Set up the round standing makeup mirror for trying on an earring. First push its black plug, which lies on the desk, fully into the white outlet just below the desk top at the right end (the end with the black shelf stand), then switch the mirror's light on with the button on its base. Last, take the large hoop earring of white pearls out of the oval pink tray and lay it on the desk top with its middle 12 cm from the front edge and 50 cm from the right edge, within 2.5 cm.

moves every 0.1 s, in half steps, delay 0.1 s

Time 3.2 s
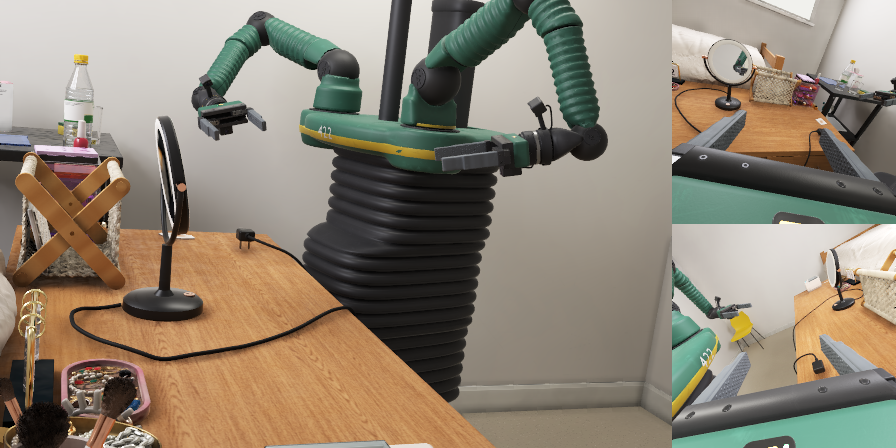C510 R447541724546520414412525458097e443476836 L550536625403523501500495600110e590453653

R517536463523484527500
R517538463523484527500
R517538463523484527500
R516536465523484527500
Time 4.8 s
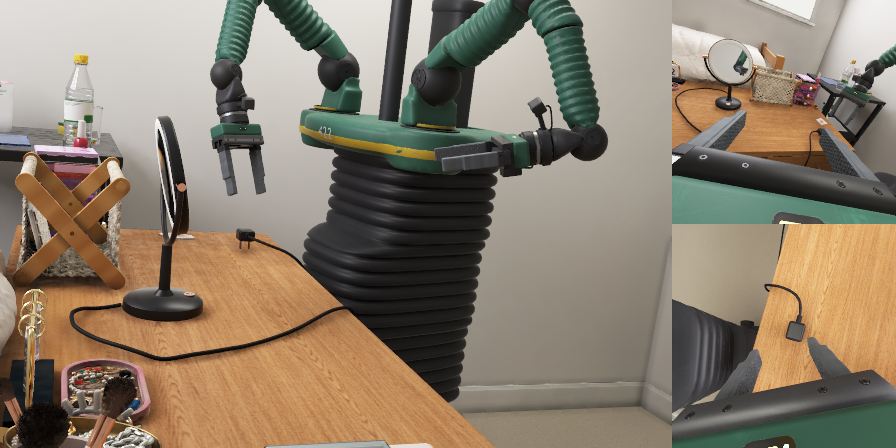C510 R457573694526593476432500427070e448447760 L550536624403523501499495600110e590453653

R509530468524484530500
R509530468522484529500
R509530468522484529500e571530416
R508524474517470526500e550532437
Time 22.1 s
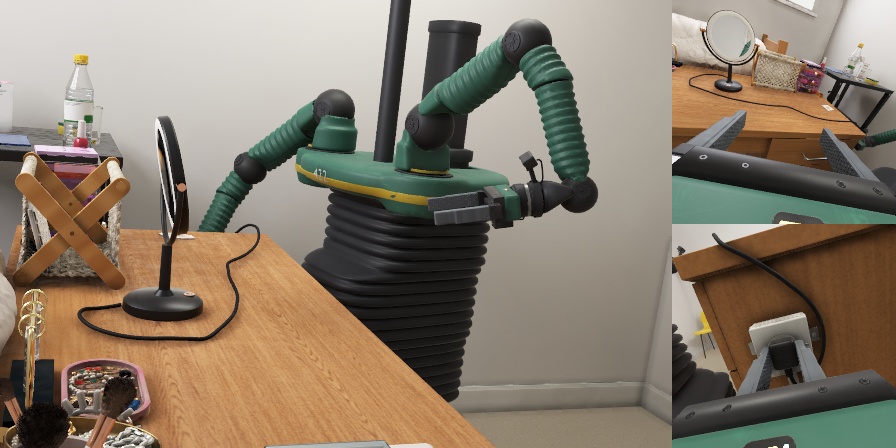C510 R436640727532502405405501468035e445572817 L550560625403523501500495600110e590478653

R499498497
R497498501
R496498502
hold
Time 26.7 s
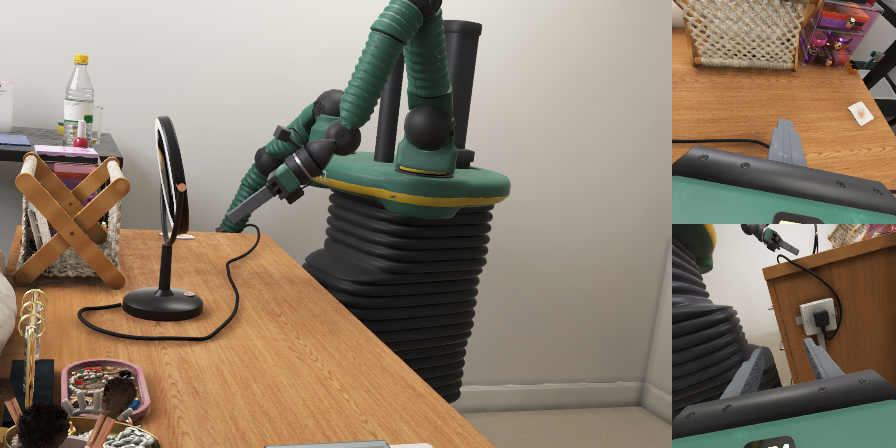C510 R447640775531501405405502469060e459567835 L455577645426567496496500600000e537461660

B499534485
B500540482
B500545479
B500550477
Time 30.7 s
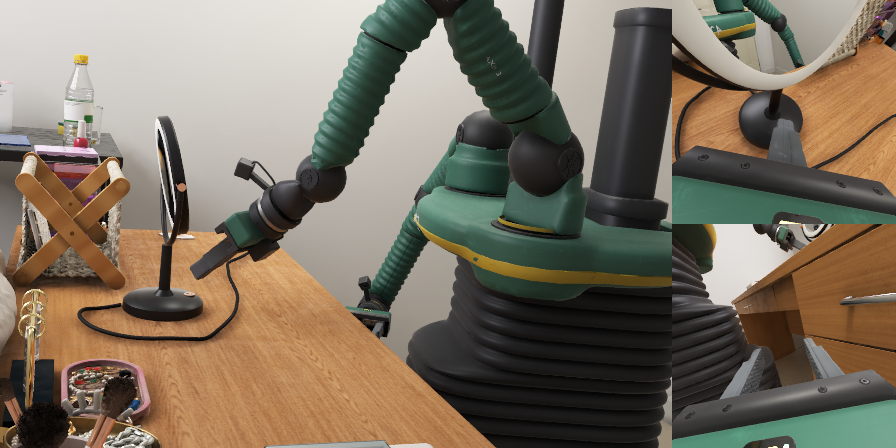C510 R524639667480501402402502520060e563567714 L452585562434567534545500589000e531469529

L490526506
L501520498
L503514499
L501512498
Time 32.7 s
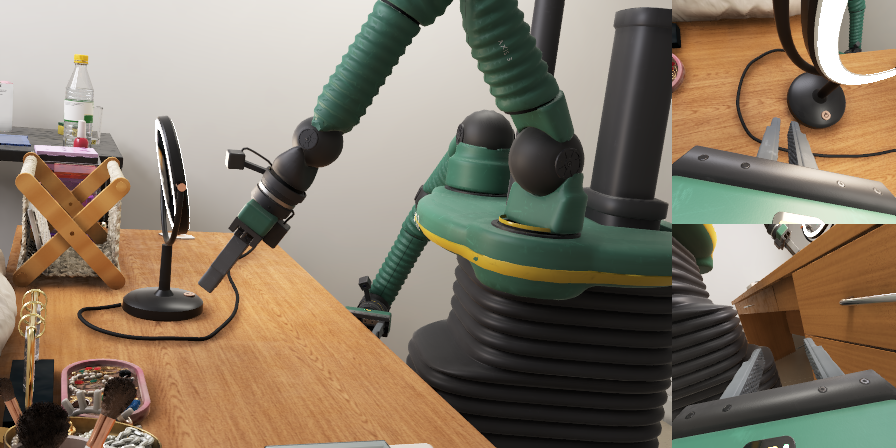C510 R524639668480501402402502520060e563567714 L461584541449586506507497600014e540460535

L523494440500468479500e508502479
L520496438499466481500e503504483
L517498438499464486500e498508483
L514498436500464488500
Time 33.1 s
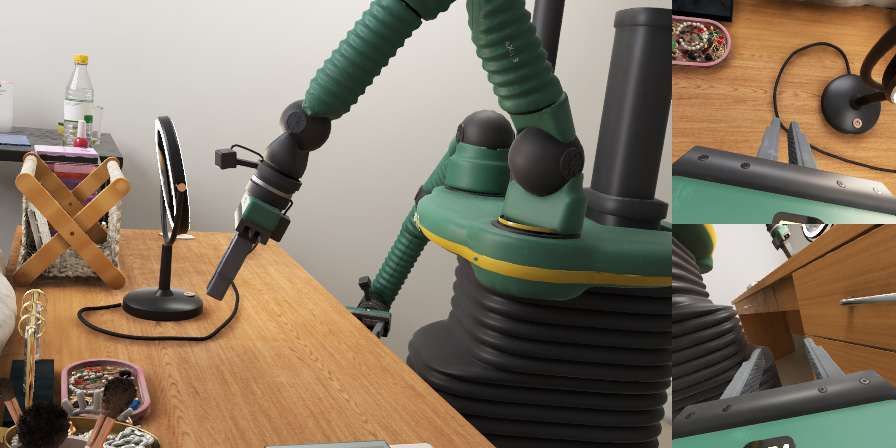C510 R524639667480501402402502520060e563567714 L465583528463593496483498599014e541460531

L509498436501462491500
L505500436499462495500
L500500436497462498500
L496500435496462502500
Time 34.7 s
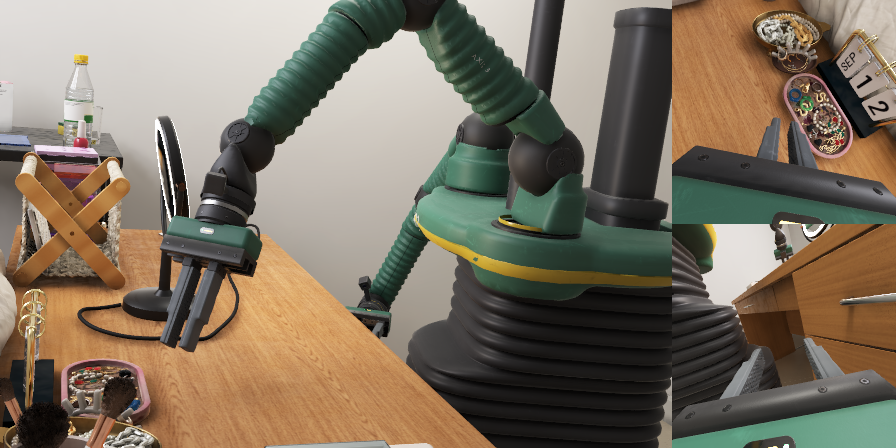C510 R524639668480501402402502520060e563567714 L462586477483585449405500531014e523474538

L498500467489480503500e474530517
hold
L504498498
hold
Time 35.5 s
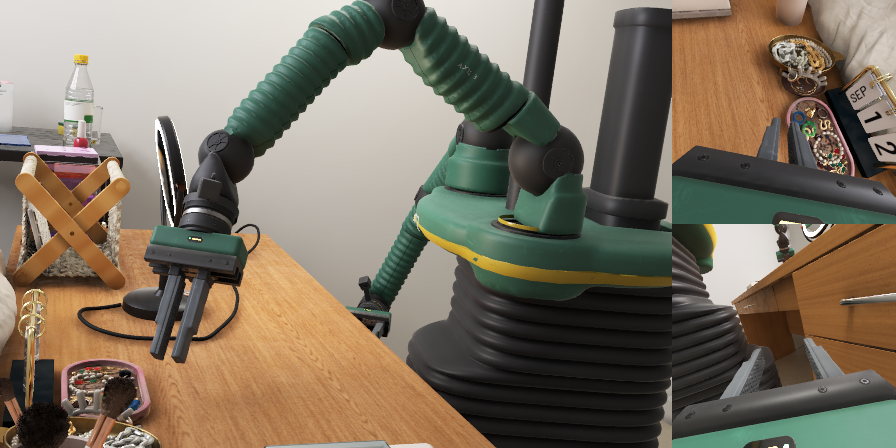C510 R524639668480501402402502520060e563567714 L461586470490580441401500517014e518479541

L447516508500498500500
L439518509
L446516506
L459516504
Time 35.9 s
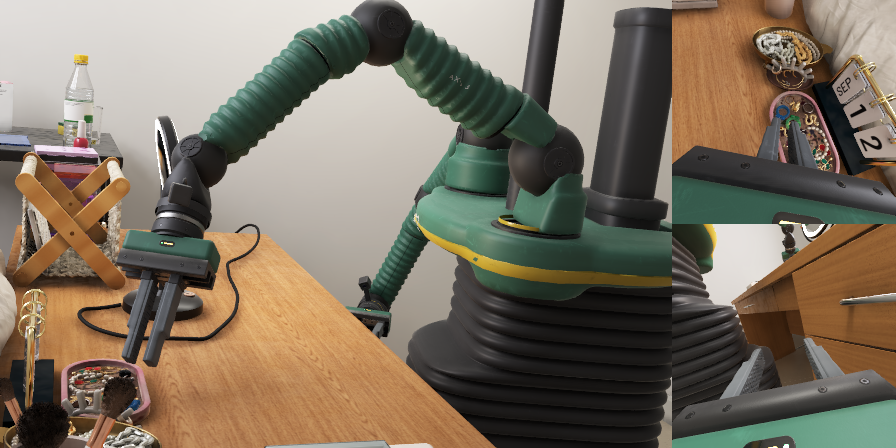C510 R524639668480501402402502520060e563567714 L451589472491580441401500516014e514487540

L475518504
L487520502e492522491
L498518499e494516490
L504516498e497512494
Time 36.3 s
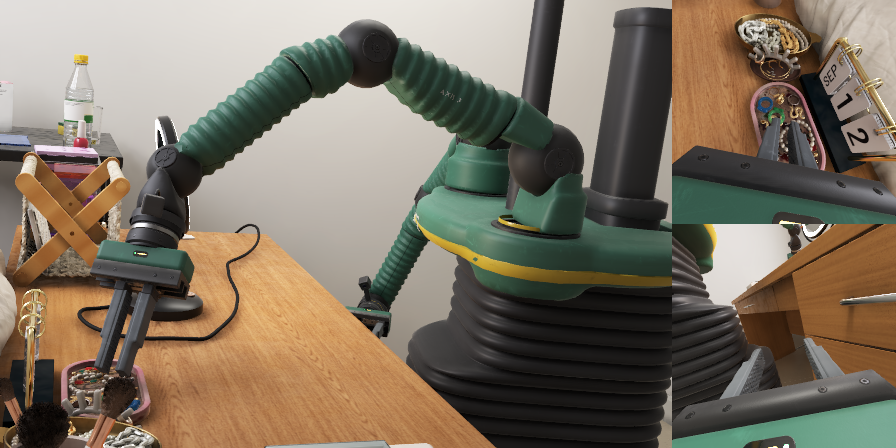C510 R524639668480501402402502520060e563567714 L445594473491580440401500516014e510494538

L504512498
L501508498
L501504498
hold
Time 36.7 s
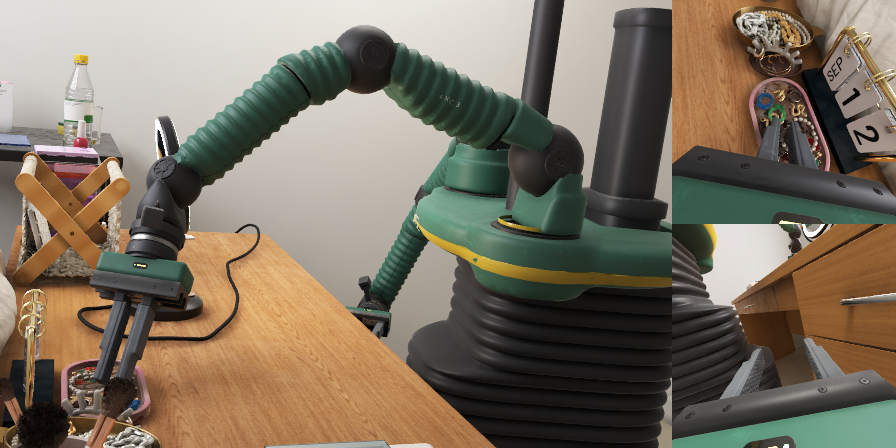C510 R524639668480501402402502520060e564567715 L445597473491580440401500516014e510496537

hold
L503498499500500500497
hold
L501498498500500500497
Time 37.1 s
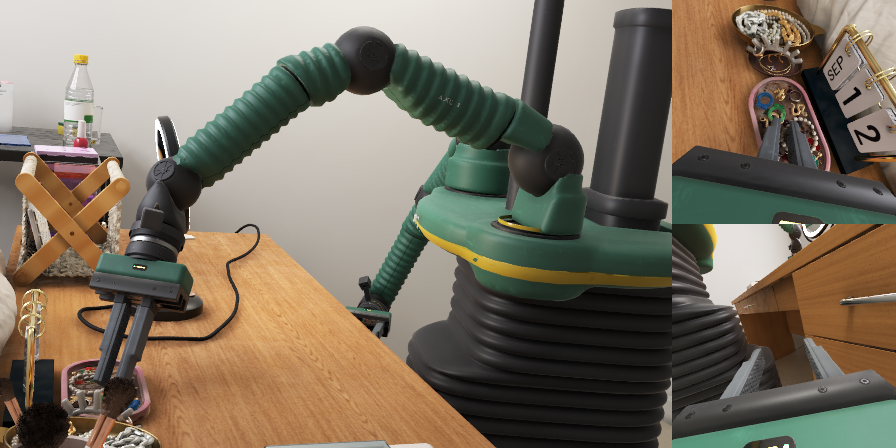C510 R524639668480501402402502520060e564567715 L445597473491580440401500516011e510496537

L501498498500500500497
hold
L503498499500500500497
hold
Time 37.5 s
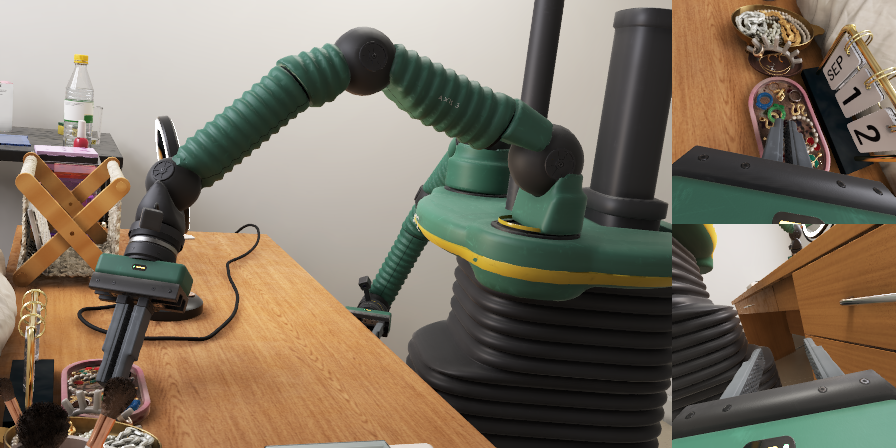C510 R524639668480501402402502520060e564567714 L445597473491580440401500516005e510496537

hold
hold
L501492498
L501484498500500500507
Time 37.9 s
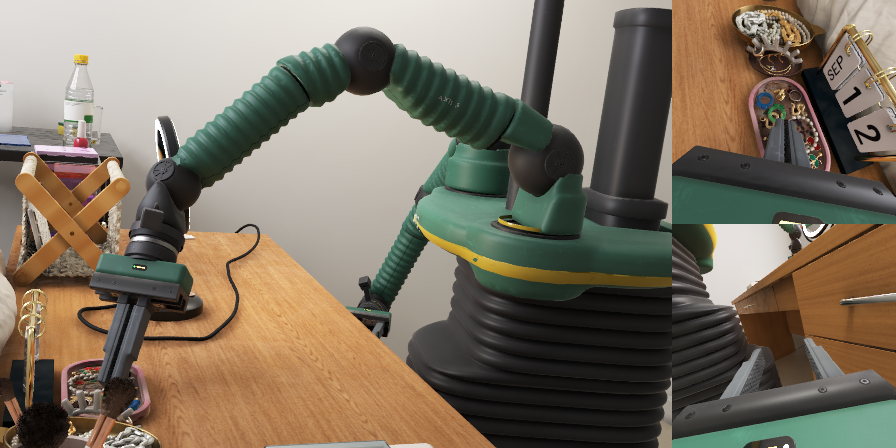C510 R524639668480501402402502520060e564567714 L445597473491580440401500516004e510496537

L503476499
L503470499
L503460499
L503456499
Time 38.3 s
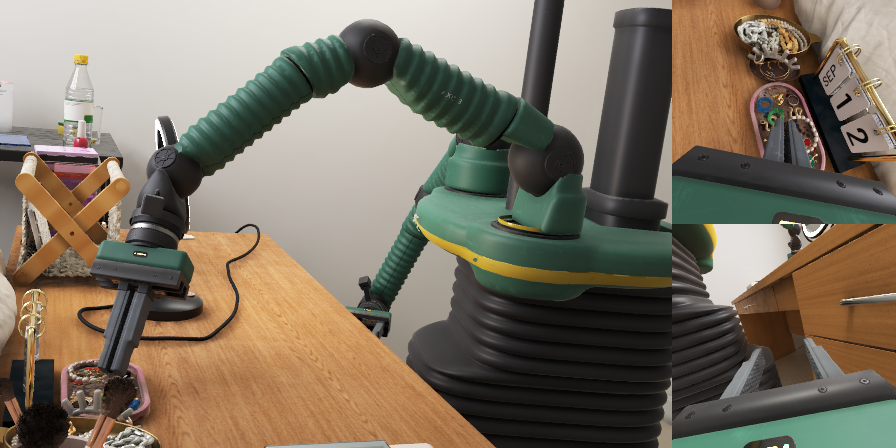C510 R524639668480501402402502520060e564567714 L445592473491580440401500516005e511493537

L501468498
L501486498
hold
hold
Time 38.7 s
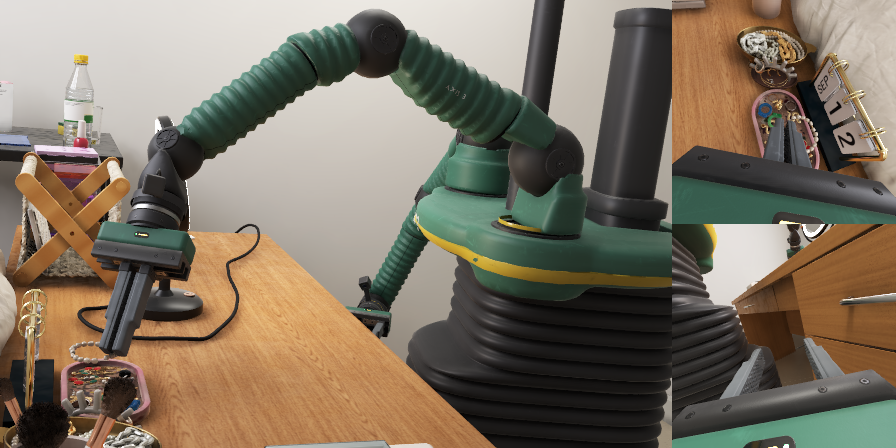C510 R524639668480501402402502520060e564567714 L445587473491580440401500516005e513490537

hold
L503498499e505498484
Le508498466
Le513500454
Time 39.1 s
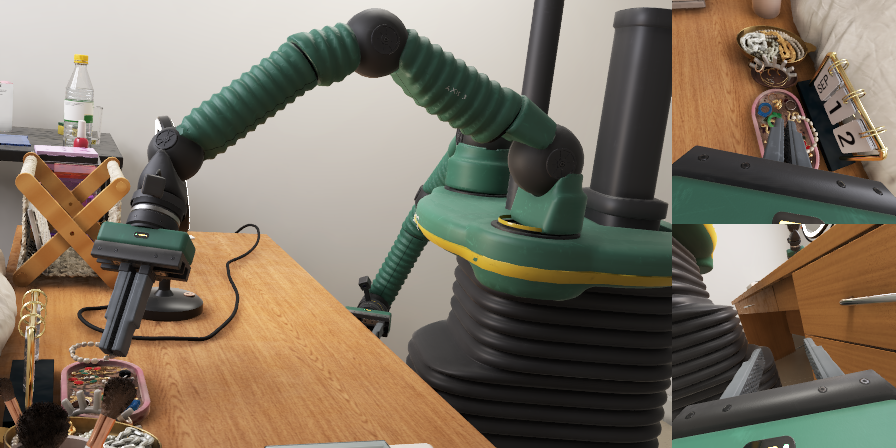C510 R524639668480501402402502520060e564567714 L445587473491580440401501516005e513490536

L502498497502500501500e514504452
Le515506453
Le514510452
Le514514452
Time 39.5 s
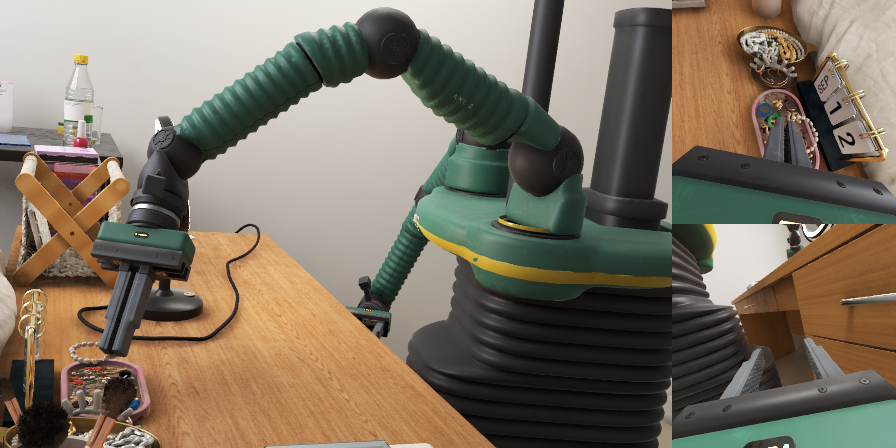C510 R524639667480501402402502520060e564567714 L445587473491580441401500516005e516490526

Le514518452
L512498511499504502500e520502461
L537494544499518502500e534456485
L560488576500530500500e545422510
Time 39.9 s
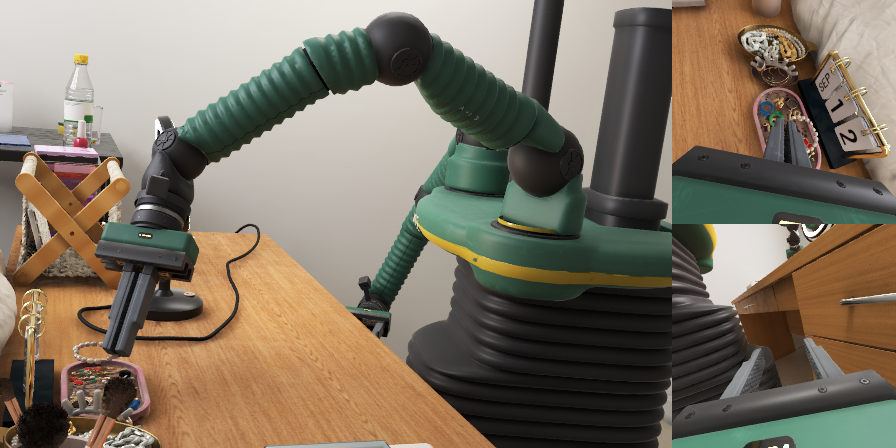C510 R524639667480502402402502520060e564567714 L446587475489580440402500518005e519492517

L572486592501534498500e547416523
L569490597501534498500e543428529
L559494598501536498500
L548496604501536498500
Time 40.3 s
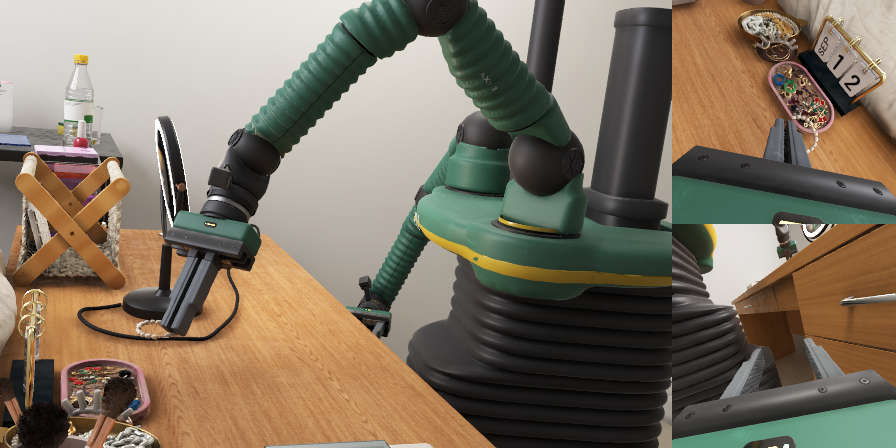C510 R524639668480501402402502520060e563567714 L460585494474579445409500542005e529475521

L535496611501536498500
L526500614501536498500
L514502616501536498500
L506504617501534498500
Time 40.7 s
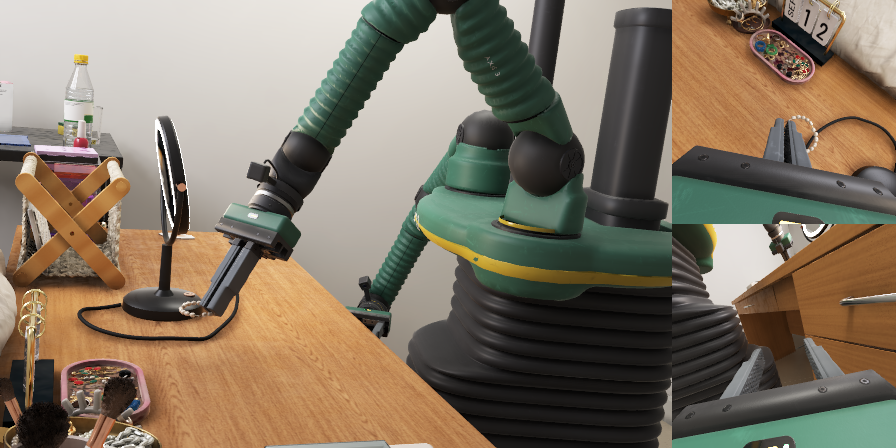C510 R524639668480501402402502520060e563567714 L467585517460579454424500565005e534467528

L499504617501534498500
L499504617501534498500
L504504618500534500500e483506525
L509504616502534501500
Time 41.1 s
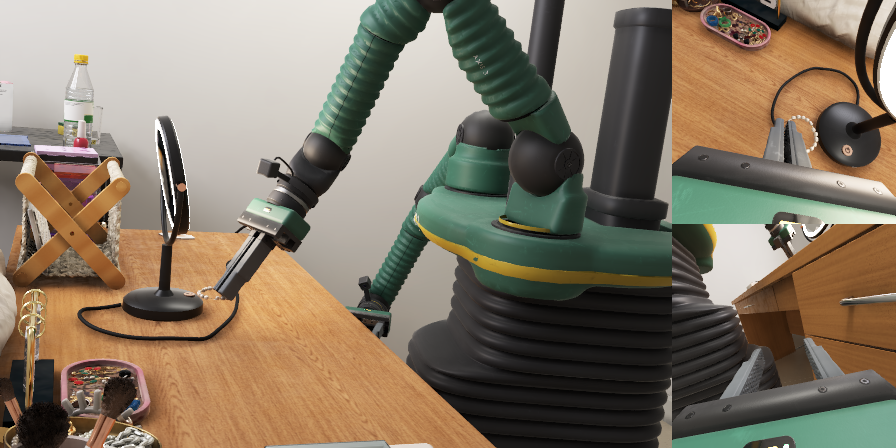C510 R524639668480501402402502520060e563567714 L467586542451580464442501582005e532466536

L516506616502534501500e483510522
L524506615502534501500e480512523
L529504614500534500500e481512528
L534504610500534500500
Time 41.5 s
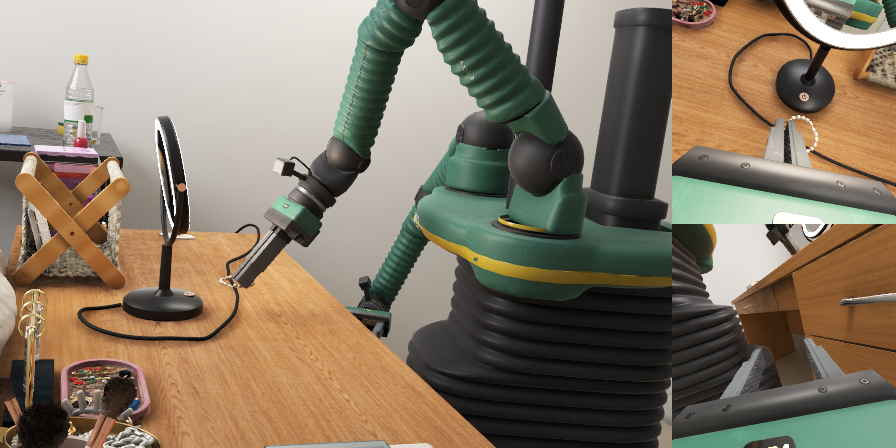C510 R524639668480501402402502520060e563567714 L471587567443579478464500593005e528468541

L538508605501530498500
L537514593503524499500
L522522570502516501500
L505526551500510500500
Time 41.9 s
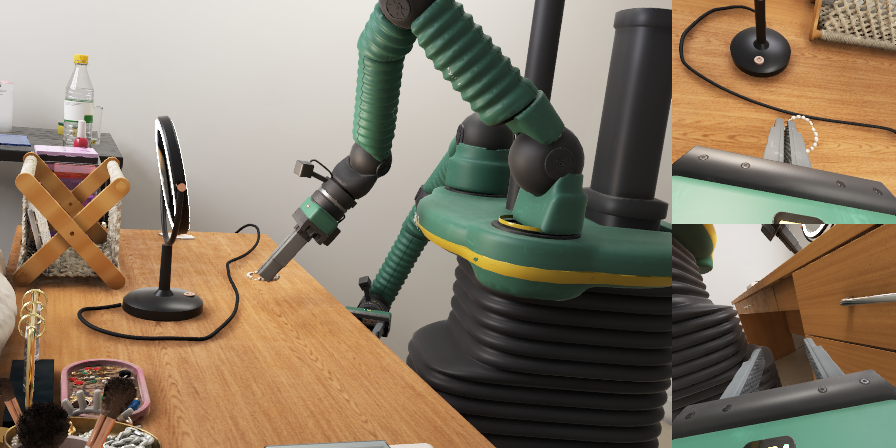C510 R524639668480501402402502520060e564567715 L478590588440580489483500599005e524471549

L498532540
L499532530
L501524514
L502514504
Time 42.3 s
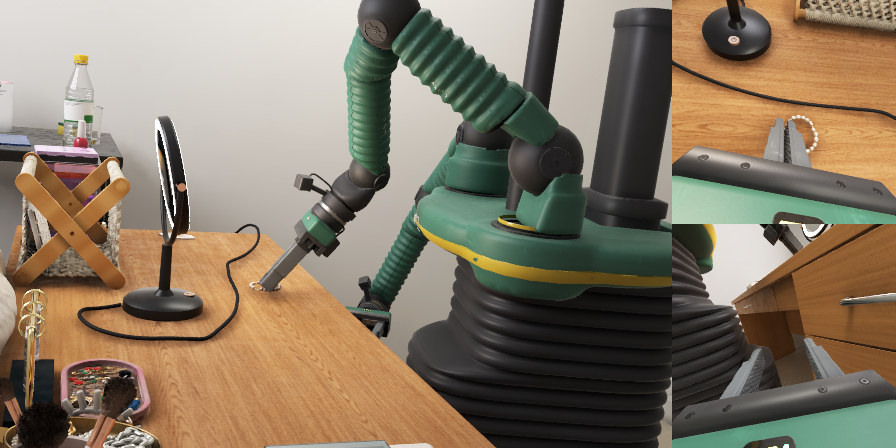C510 R524639668480501402402502520060e564567715 L478597596440580491486501599005e518479555

hold
hold
L501500498500500500511
hold
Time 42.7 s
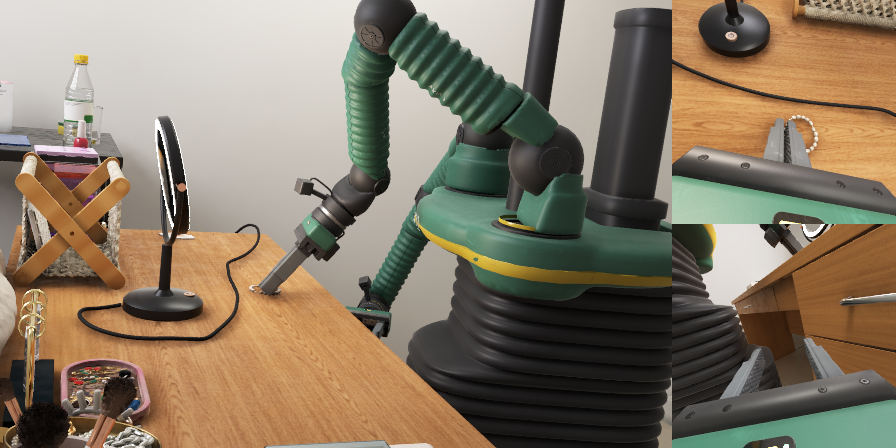C510 R524639668480501402402502520060e564567715 L478598596440580491486501599005e516481556

hold
hold
L501496498
L501482498
L502462497502500501540
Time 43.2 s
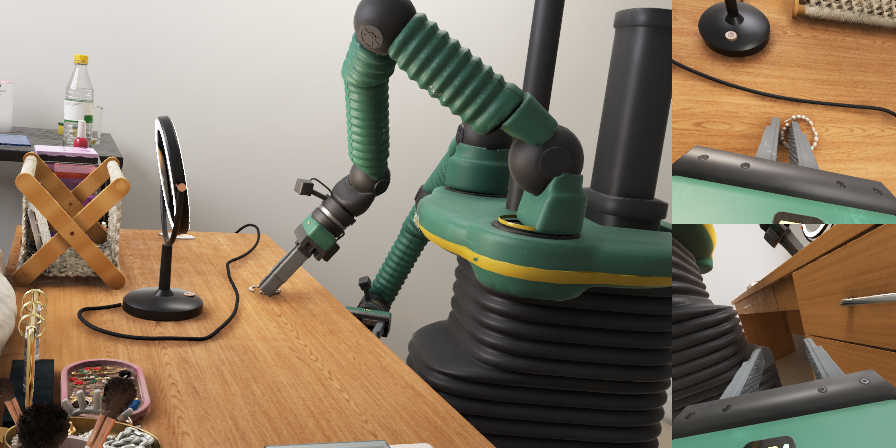C510 R524639668480501402402502520060e564567715 L478598596440580491486501599016e516481556

L507436495502500501540
L513418494500500500540
L516406493500500500540
L517404491500500500540
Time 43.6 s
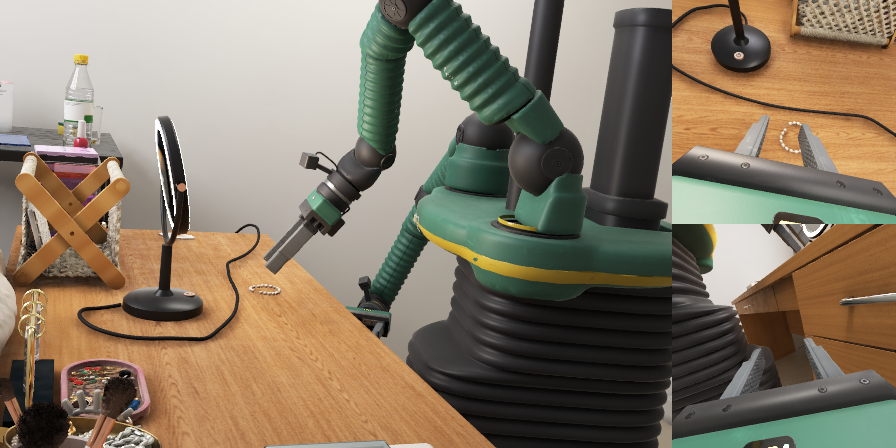C510 R524639668480501402402502520060e564567715 L479585596440579491486500599053e524471553

L513432494
L506470494
hold
hold
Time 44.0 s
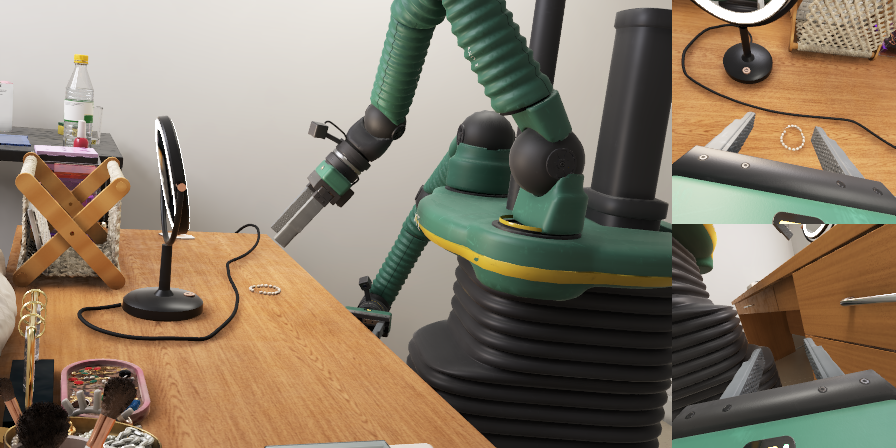C510 R524639668480501402402501520060e563567714 L481574595440579492486500599085e537460551

hold
L503496499
hold
hold
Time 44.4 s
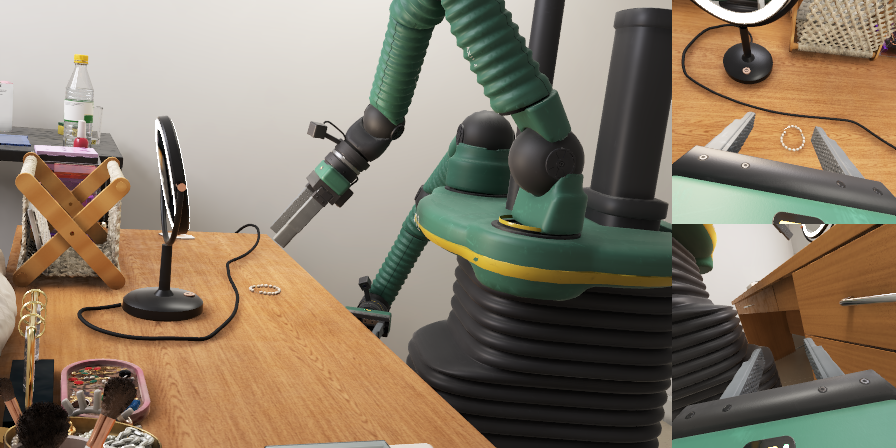C510 R524639668480501402402502520060e563567715 L481574595440580491486500599085e537460551

hold
hold
hold
hold
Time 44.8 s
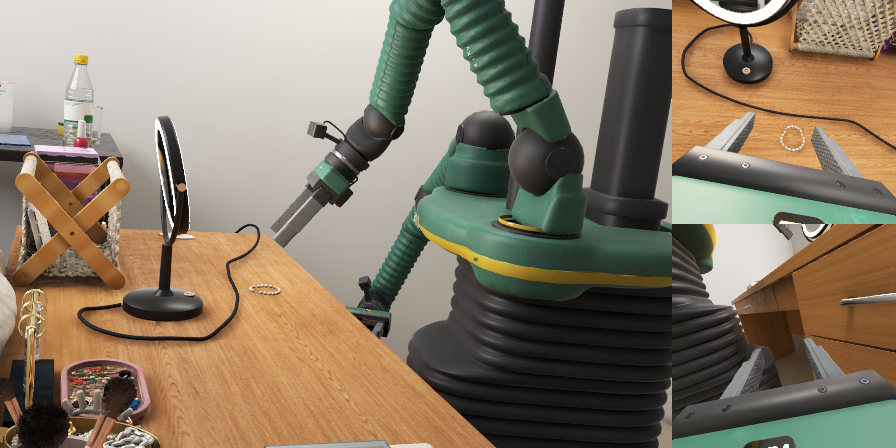C510 R524639668480501402402502520060e564567715 L481574595440579491486500599085e537460551

hold
hold
hold
hold
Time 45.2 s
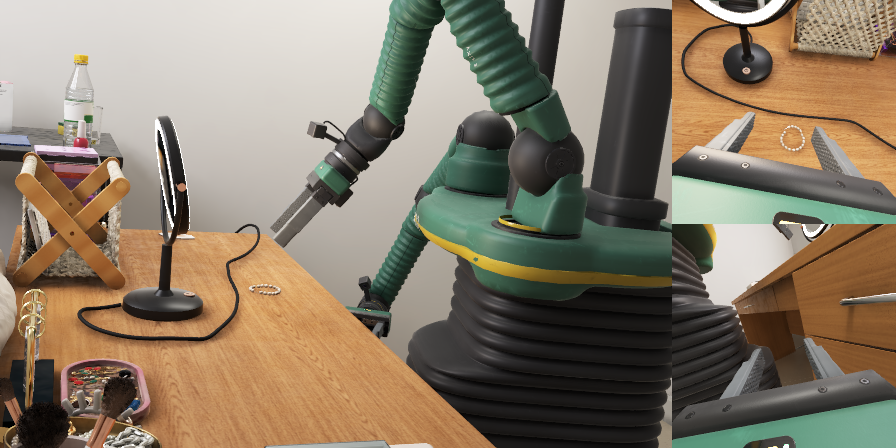C510 R524639668480501402402502520060e564567715 L481574595440580491486500599085e537460551

done
